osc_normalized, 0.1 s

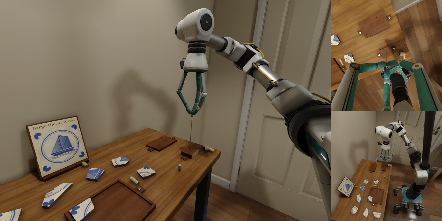R 472 -114 176, -1 0 -100, -87 -50 1, 2, tips 0 -7 199, 8 4 199, -6 3 199. Camera 281 399 313, 50 -83 -24, -85 -52 3

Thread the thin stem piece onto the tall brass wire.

[0.000, 0.000, -0.014, 0.000, 0.000, 0.000, 1.00, 0.000, 0.000, 0.000, 0.000, 0.000, 0.000, 0.000, 0.000, 0.000]
